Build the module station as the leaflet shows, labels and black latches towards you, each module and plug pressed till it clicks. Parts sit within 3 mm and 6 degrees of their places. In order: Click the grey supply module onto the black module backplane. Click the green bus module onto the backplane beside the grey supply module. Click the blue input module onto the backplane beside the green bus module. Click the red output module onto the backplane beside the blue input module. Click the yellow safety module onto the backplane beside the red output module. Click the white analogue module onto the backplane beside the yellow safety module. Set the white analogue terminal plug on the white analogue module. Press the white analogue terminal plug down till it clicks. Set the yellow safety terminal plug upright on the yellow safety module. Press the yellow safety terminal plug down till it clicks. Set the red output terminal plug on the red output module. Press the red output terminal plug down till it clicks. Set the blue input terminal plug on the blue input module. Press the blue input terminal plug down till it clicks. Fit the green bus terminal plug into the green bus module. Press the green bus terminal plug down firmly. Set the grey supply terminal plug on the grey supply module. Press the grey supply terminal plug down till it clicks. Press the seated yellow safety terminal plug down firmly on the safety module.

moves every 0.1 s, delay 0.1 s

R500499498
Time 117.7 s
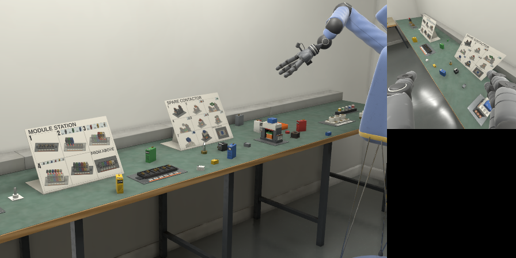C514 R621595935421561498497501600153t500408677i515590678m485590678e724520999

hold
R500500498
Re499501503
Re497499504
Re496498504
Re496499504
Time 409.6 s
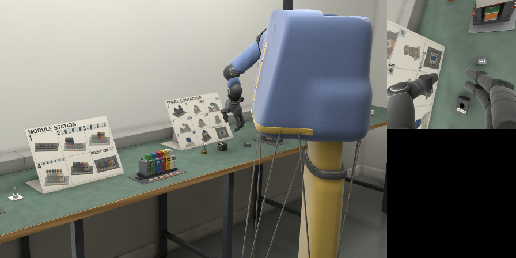C514 R560676964506584554576531443060t500458677i515540678m485541678e627529957

R522509504497495482500e478513507
R520510503497495482500
R519511503497496482500
R518513501496496482500
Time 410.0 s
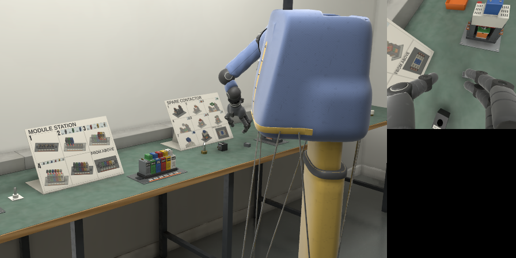C514 R570681966525583551585506448060t500458677i515540678m485541678e618534960

R517516501496497481500
R517519501496497481500
R514523501497498484500
R510525500498499489500
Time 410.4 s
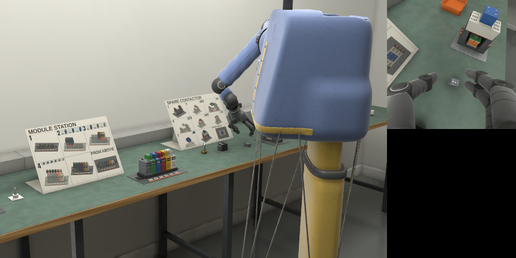C514 R576689967541578547586484452060t500458677i515540678m485541678e603543963

R506519499499499494500
R503508498
hold
hold
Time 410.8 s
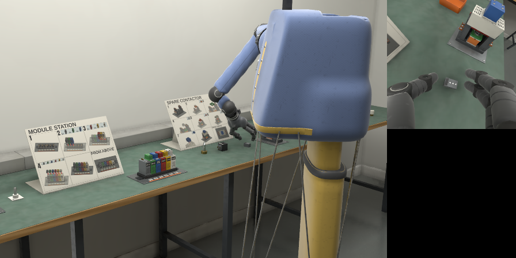C514 R578695967545576547586479453060t500458677i515540678m485541678e598547963

hold
hold
hold
hold
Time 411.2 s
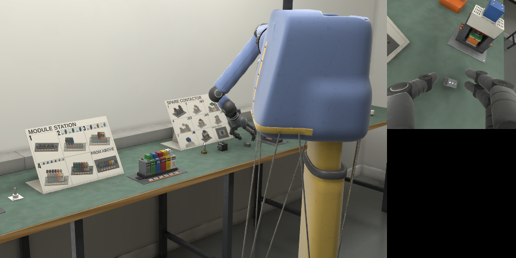C514 R578695967545576547586479453060t500458677i515540678m485541678e598547963

R503504499
R505511499500501499500
R504513499
R501513499t500504500i500496500m500495500
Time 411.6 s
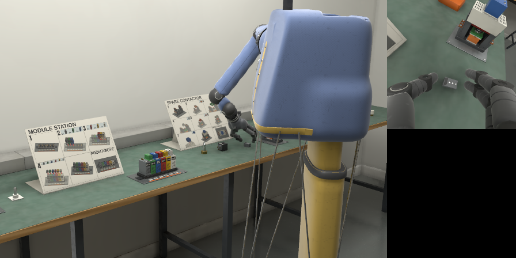C514 R579700967546576547585478452060t500458677i515540678m485541678e595549963

R501511499t500512500i500488500m500487500
R502507499t500512500i500488500
R502503498t500512500i500488500m500487500
R502502498500500500500t500504499i500497499m500496499
